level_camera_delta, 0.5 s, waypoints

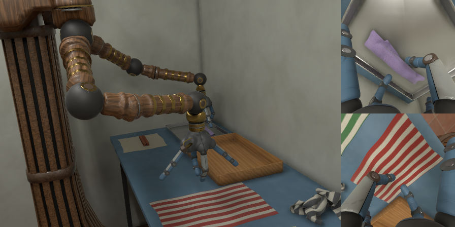R 65 577 1215, 0 100 0, -25 0 97, 28, tips 0 -24 179, 146 0 158, 0 23 179, -146 0 157. L 154 660 2157, 0 100 1, -96 0 -27, 60, tips 0 40 179, 146 0 158, 0 -40 179, -146 0 157. Base. Camera 725, -2 26 97, 100 8 0

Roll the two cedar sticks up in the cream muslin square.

R500500500500501500499t500499500i500500500m500500500r500500500 L468472500500500500501t500500500i500500500m500500500r500500500
